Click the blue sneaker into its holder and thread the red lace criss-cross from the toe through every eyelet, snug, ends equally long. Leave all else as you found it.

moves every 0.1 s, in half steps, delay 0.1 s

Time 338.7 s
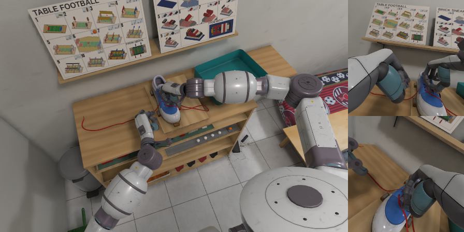C557 R489738428484599505432485572000t526548633i531563635m509556579e631678397 L471724396525555580566550445000t530447600i526441653m508446593e418738243

R485472482 L470460472486520486500
R488470481 L480472480491512490500
R493470483e494476500
R501470485
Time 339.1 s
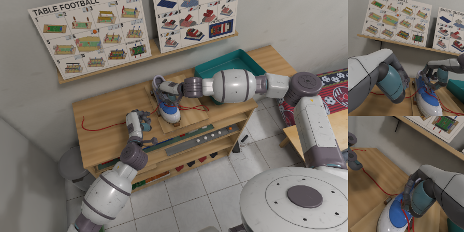C557 R486732424484599505432485572000t526548633i531563635m509556579e629675397 L467717391538558572563541434000t530447600i526441653m508446593e410720234

R506472489
R505484493
R501494496
hold
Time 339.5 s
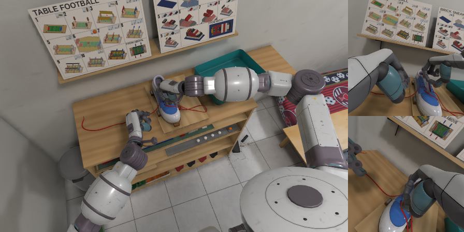C557 R487728422484599505432485572000t526548633i531563635m509556579e630672397 L467717391538558572563541434000t530447600i526441653m508446593e409720234

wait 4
Lt500498501i499496501
Lt499499515i497480505
Lt496517543i496459505
Lt493551552i496447502
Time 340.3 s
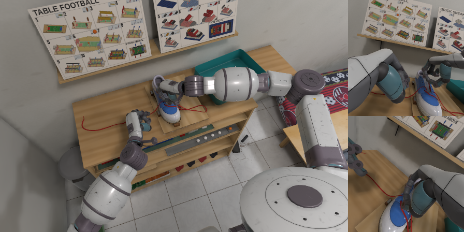C557 R487728422484599505432485572000t526548633i531563635m509556579e629672397 L467717391538558572563541434000t530446603i525437655m508446593e409720234

Lt493565535i498451497
Lt496551511i499463494
hold
Lt500508498
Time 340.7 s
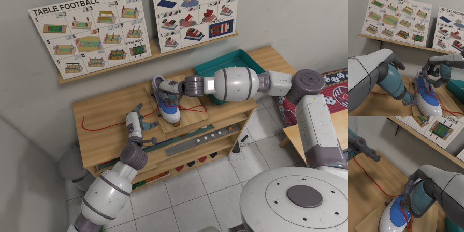C557 R487728422484599505432485572000t526548633i531563635m509556579e629672397 L467717391538558572563541434073t522506654i521379655m508446593e409720234

hold
hold
R509464503493514489500 L500494500t499500500i500501500
R516430508488530479500t500510495 L500488500t499496501i500504501
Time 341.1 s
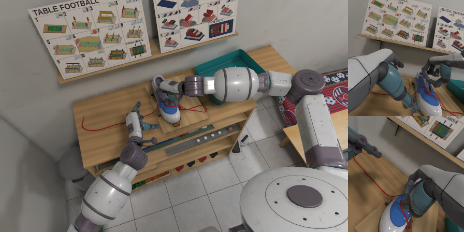C557 R487728422484599505432485572000t526548633i531563635m509556579e629672397 L467717391538558572563541434084t522513652i521372653m508446593e409720234

R516408508485538476500i500491494e449418494 L498482499t500493501i500507501
R518416504485540478500e450422491 L498484499t500490501i500507500e494486504
R522418504487548493500e472436490 L500484500t500490500i500506499
R526420503492556510500i498492495e499454491 L502482501t500490500i500506498
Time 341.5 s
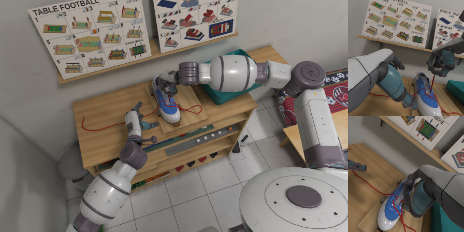C557 R491712423498600497450502587000t525549633i532562634m509556579e621658396 L467714391538558572563540434072t522506653i521382656m508446593e409719235

R530428500493562519500e509466493 L504486499t500489500i500506499
R532432501493562521500e515470493 L502482501t500489500i500508500
R535440504490562522500e519478494 L498484499t500490497i500509496
R542448509486560522500e523486495 L500484500t501490491i501511491
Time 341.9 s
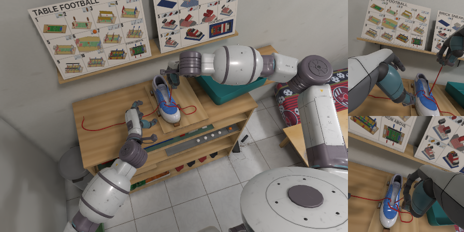C557 R496697424485599494490504599000t525549633i532562634m509556579e623650394 L467711391538558572563541434054t522493653i522391655m508446593e408717236

R550454514481558523500e536492496 L507484505t502490485i502510486
R559462519477556524500 L517482512500502500500t502491484i502509485
R565468521474556525500 L537480528500508494500t501494488i502509489
R566472524474554525500 L558478546501514490500t501493494i502509495
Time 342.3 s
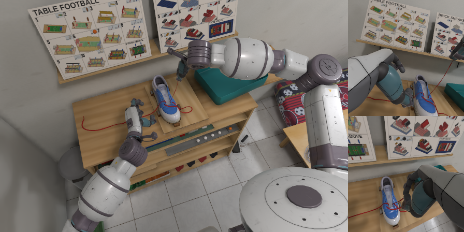C557 R506687426465593493530518594000t524549633i532562634m509556579e630649393 L468707392539558572563541434033t524479639i524406640m508446593e408716238

R566476524476554525500e555508494 L575478559503518486500t500491498i501510499e517526583
R569482527474554525500e556510492 L581478563503520486500t500490499i501510500e521524590
R573488528468552523500e556518492 L583476564503520486500i501505500e524522592
R578496532462548523500e556526492 L586474563504520484500t500495500i501505500e528520593
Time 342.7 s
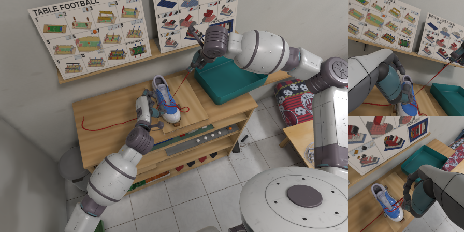C557 R519681431445583495557542570000t524549633i532562634m509556579e642652392 L483702403552553567558536427017t524470634i526418636m508446593e411721254

R581504535458546521500e558528491 L585474565504520484500t500494500e531516592
R582510538457544521500e559532489 L583476564503520486500t500504500i500503499e533514591
R580514537457544521500e557534489 L583476564503520486500t500500499i500505498m500500497e537510588
R576518536457542521500e553534487 L583476564504518484500t500501500i499500500m501500500e539506586
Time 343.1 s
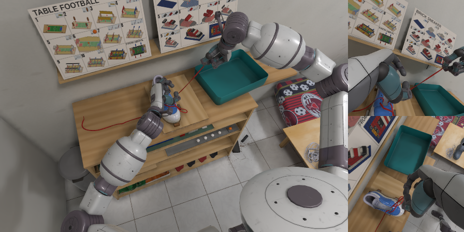C557 R535681438430572494567567532000t524549633i532562634m509556579e654658390 L501697416567545559550532419009t524464633i527422635m508446593e417724274

R567524533458536517500 L583476564505518485500t500497500i500499501m500500501
R559530530459530513500 L583478564505520487500
R551536529460528511500 L580482563503520486500t500497499i500503499m500500499
R544534526464526511500 L576488559504518482500t500499500i500499500m500500501e545496571
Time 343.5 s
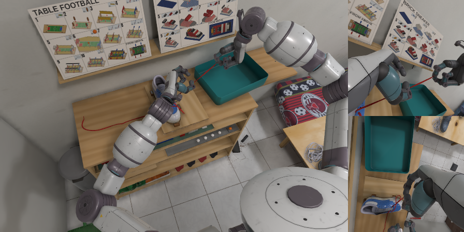C557 R549686444420560495561579492000t524549633i532562634m509556579e663665388 L520691429579537550541529414009t524464633i526423635m508446593e426725292

R526524516478516507500 L567506550509516474500t500499500i500501500m500501500e552530551
L555522541515514463500t500499500i500498500m500500501e561566530
L547540536517512457500
L540540531517510459500t500499500i500499500
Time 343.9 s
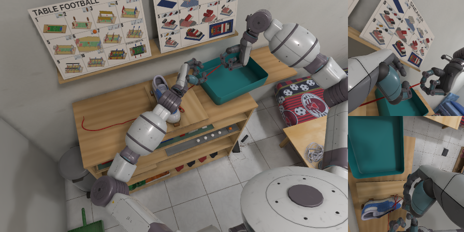C557 R555690448417555495554579471000t524549633i532562634m509556579e666669387 L535691439590519540535528410007t524462633i526423635m509446593e437729304

L527528520510506472500
hold
hold
L497500497
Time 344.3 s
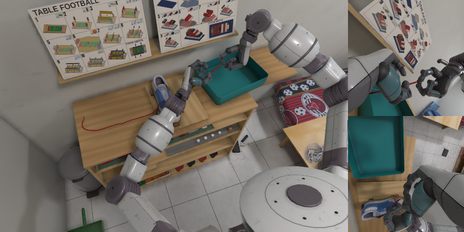C557 R555690448417555495554579471000t524549633i532562634m509556579e666669387 L541695444593497536535527411007t524461633i526422635m509446593e445739307

R500500500498500499500
hold
hold
L500502500
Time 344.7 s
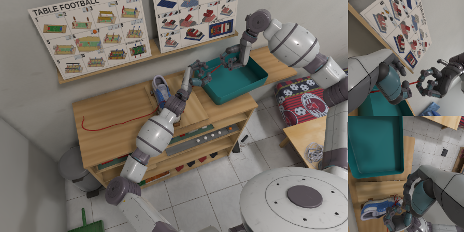C557 R555690448417555495554579470000t524549633i532562634m509556579e666669387 L540695444593497537536527411007t524461633i526422635m509446593e446739306

hold
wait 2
L517500506
L532500511
L541500515
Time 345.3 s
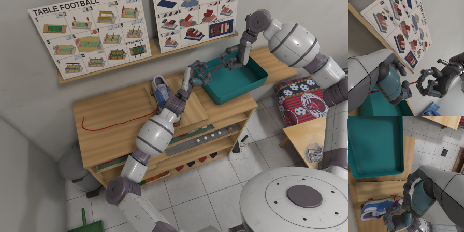C557 R555690448417555495554579470000t524549633i532562634m509556579e666669387 L541695444593497537536527411007t524461633i526422635m509446593e447740307

L540500514
L527498508
L514500503
hold
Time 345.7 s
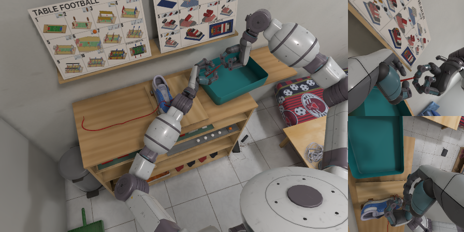C557 R555690448417555495554579470000t524549633i532562634m509556579e666669387 L549695447593497536536527411007t524461633i526422635m509446593e454743311

hold
hold
R500500500 Lt500499500i500502500
Lt500495500i500505500
hold
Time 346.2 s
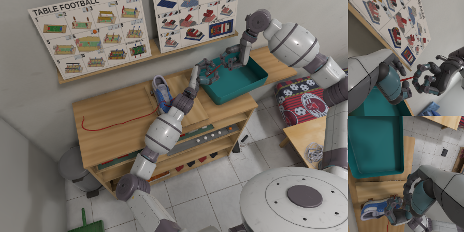C557 R555690448417555495554579470000t524549633i532562634m509556579e666669387 L550696447593497537536527411006t524461633i526423635m509446593e455744311

Li501505500
Lt500497500i501505500
Li501505500
Lt500497500i500505500
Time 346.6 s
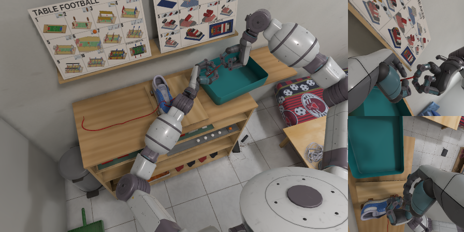C557 R555690448417555495554579470000t524549633i532562634m509556579e666669387 L550695447593497537536527411000t524456633i527429635m509446593e455744311

Lt500497500i500505500
Lt500496500i500505500
Lt500496500i501505499
Lt500495500
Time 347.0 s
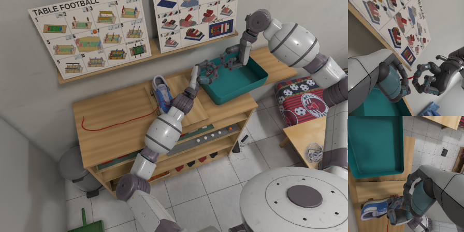C557 R555690448417555495554579470000t524549633i532562634m509556579e666669387 L550695447593497537536527411000t524454633i528434636m509446593e455744311

Lt500495500
Lt500499499i500502499
Lt501497497i501505497m500500498
Lt500494496i501507495m500501496
Lt501493497
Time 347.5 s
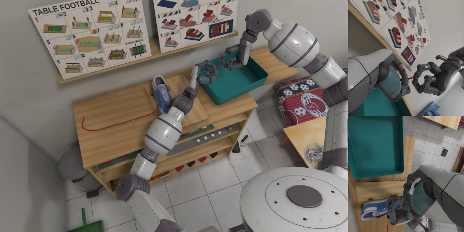C557 R555690448417555495554579470000t524549633i532562634m509556579e666669387 L550695447593497537536527411000t524452634i528436636m509446592e455744311

Lm500500496
Lm500500496
Lm500500496
Lm500500496
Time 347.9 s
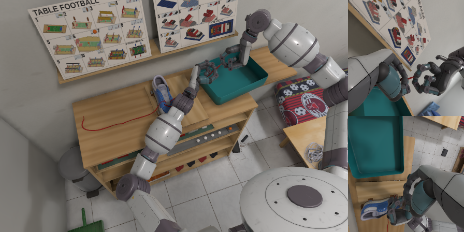C557 R555690448417555495554579470000t524549633i532562634m509556579e666669387 L550695447593497537536527411000t524451633i528436635m509446587e455744311

Lm500500496
Lm500500496
Lm500500496
L501498498
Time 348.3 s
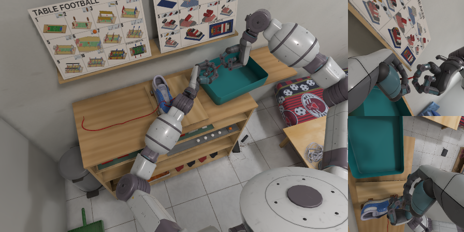C557 R555690448417555495554579470000t524549633i532562634m509556579e666669387 L550695447593497537536527411000t524451633i528436635m509446582e455744311

Lm500499498
Lm500498498
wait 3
Lt501492496i502509495
Lt501490495i502510494
hold
hold
